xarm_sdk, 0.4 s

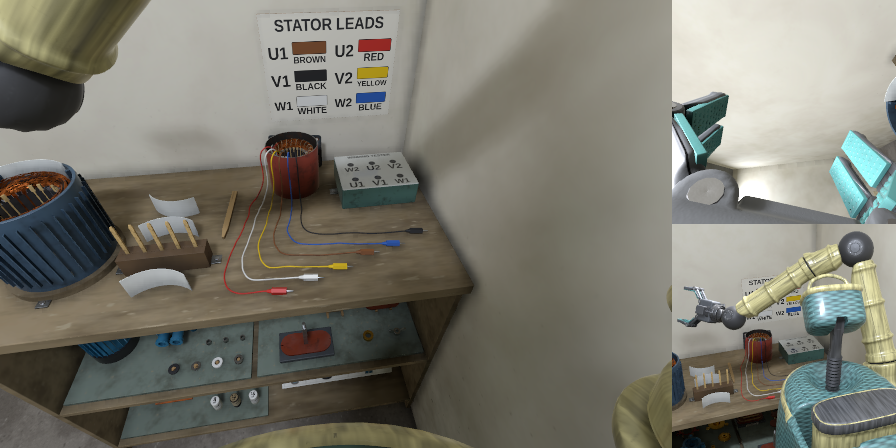R 601 375 463, 73 68 2, -28 32 -91, 112. Camera 133 -10 548, 73 -9 -68, -12 -99 0
arm.set_servo_cartesian([601.2, 375.3, 462.7, -88.8, 25.2, -46.4])
arm.set_gripper_position(849)

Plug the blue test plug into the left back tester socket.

arm.set_servo_cartesian([614.0, 347.7, 384.4, -105.7, -13.4, -30.7])
arm.set_gripper_position(850)
